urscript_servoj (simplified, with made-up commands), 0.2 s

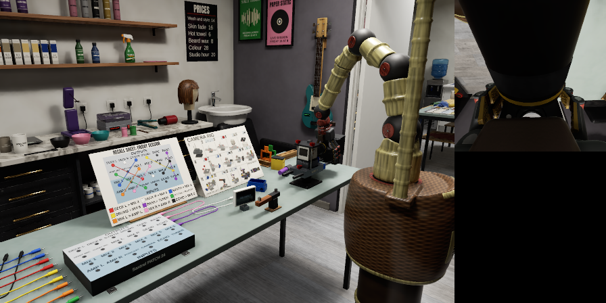R joints 33 15 37 95 -39 29 -82, 457 -373 100, -4 -34 -94, 99 -11 0, 93. Torso joints 238. Base. Camera -240 1340 629, 61 -74 -27, -77 -64 -1
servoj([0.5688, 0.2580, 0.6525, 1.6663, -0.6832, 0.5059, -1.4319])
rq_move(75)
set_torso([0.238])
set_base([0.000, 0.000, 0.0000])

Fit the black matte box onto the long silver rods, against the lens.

servoj([0.5570, 0.2506, 0.6551, 1.6713, -0.6858, 0.5093, -1.4185])
rq_move(97)
set_base([0.000, 0.000, 0.0002])
